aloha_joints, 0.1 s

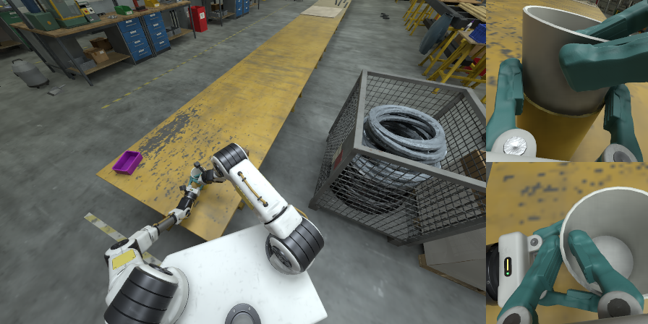R joints -22 69 -5 89 -50 -41 -159, 546 78 135, 48 66 -58, 84 -54 7, 4. L joints 52 125 56 74 73 43 -13, 561 69 99, 82 -56 9, -56 -83 -1, 72. Torso joints 805. Camera 8 -22 900, 59 -19 -79, -31 -95 0
[0.899, 2.183, 0.975, 1.297, 1.281, 0.745, -0.234, 1.00, -0.392, 1.197, -0.094, 1.554, -0.872, -0.718, -2.781, 0.05, 0.805]

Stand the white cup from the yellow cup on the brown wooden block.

[0.890, 2.194, 0.972, 1.277, 1.292, 0.725, -0.228, 1.00, -0.404, 1.194, -0.099, 1.562, -0.821, -0.714, -2.818, 0.00, 0.803]
